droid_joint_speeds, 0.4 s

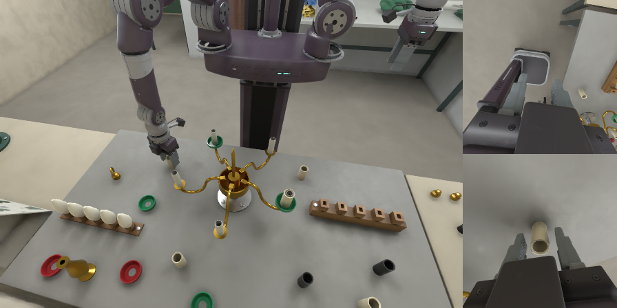R joints 20 45 44 84 -2 8 2, 376 -305 44, -1 0 -100, -35 -94 1, 49. L joints 87 -14 28 129 0 37 0, 73 412 330, 0 0 -100, 100 -5 0, 42. Torso joints 823. Base. Camera 825 47 670, -63 -15 -76, -21 98 -3

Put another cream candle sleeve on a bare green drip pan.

[0.00, 0.00, 0.00, 0.00, 0.02, -0.01, -0.02, 0.84, 0.00, 0.00, 0.00, 0.00, 0.00, 0.00, 0.00, 0.55, 0.000, 0.000, 0.000, 0.000]
